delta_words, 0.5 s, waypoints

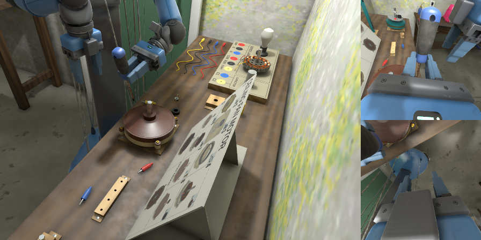R -236 406 651, 1 100 0, -61 1 -79, 55. L -124 400 647, -58 31 -75, -80 -2 60, 26. Base. Camera 1395, 5 65 76, 100 -8 0

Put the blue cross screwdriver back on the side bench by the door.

R left 7 away 5 tipaway 0 L right 127 up 41 away 42 tipaway 21 ccw 1 tipright 13 close 26 B500500501
